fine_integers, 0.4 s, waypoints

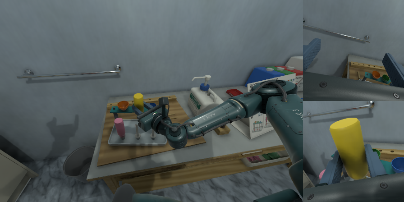R 482 -40 222, 89 45 -6, 45 -89 2, 38. L 322 314 525, 98 -11 -17, -10 -99 7, 110. Base. Head -12 36. Camera 115 -18 514, 79 -17 -59, -21 -98 0
48230,-4028,22241,-20237,-5036,-19156,3816,32241,31424,52549,23161,-492,19513,11000,0,0,0,-2080,6298

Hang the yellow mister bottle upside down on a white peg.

47026,-2055,19384,-20950,-4579,-19057,3502,32251,31447,52526,23156,-496,19510,11000,0,-1,0,-2077,6297
